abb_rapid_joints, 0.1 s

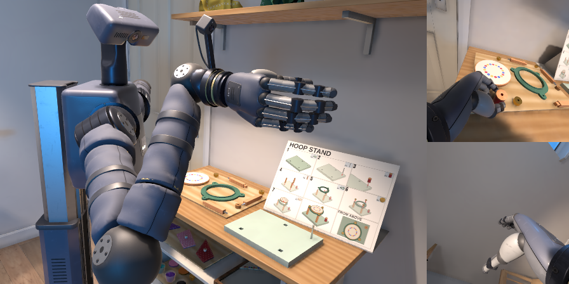R joints 33 66 14 142 14 -108 135, 428 -469 555, 99 -13 0, -13 -99 -7, 96, tips 15 -12 123, 21 106 124, 4 106 125, -13 107 122, -28 104 102. L joints 13 96 -115 112 -88 -74 -130, 196 449 37, 61 -55 -57, -68 -74 0, 9, tips 15 -31 124, 16 -66 126, 6 -44 68, -9 -40 59, -21 -39 54. Torso joints 717. Base. Camera 227 -932 600, 11 96 -26, 99 -10 4
T_ROB_R: MoveAbsJ [33.2,65.7,14.5,141.7,14.3,-108.0,135.2], vmax, fine, tool0;
T_ROB_R: g_MoveTo 96.0;
T_ROB_R: Set_thumb [14.9,-12.0,123.1];
T_ROB_R: Set_index [21.1,105.7,124.2];
T_ROB_R: Set_middle [3.9,106.3,125.3];
T_ROB_R: Set_ring [-12.5,106.7,121.6];
T_ROB_R: Set_little [-28.2,104.4,102.2];
T_ROB_L: MoveAbsJ [13.2,96.3,-114.8,112.4,-87.9,-74.3,-130.0], vmax, fine, tool0;
T_ROB_L: g_MoveTo 9.1;
T_ROB_L: Set_thumb [15.1,-30.7,124.0];
T_ROB_L: Set_index [15.9,-65.9,125.6];
T_ROB_L: Set_middle [6.4,-43.6,67.6];
T_ROB_L: Set_ring [-9.5,-39.8,59.3];
T_ROB_L: Set_little [-21.1,-39.3,53.9];
Set_torso [717.2];
Set_base [0.0,0.0,0.0];

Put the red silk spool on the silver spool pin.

T_ROB_R: MoveAbsJ [33.2,65.7,14.4,141.6,14.3,-108.0,135.3], vmax, fine, tool0;
T_ROB_L: MoveAbsJ [15.7,96.4,-116.9,112.4,-88.0,-74.0,-130.0], vmax, fine, tool0;
T_ROB_L: g_MoveTo 0.0;
T_ROB_L: Set_thumb [15.3,-40.8,120.6];
T_ROB_L: Set_index [17.1,-55.3,123.0];
T_ROB_L: Set_middle [6.4,-43.6,65.4];
T_ROB_L: Set_ring [-9.5,-40.8,57.0];
T_ROB_L: Set_little [-21.1,-40.3,52.5];
Set_base [0.1,0.0,0.0];
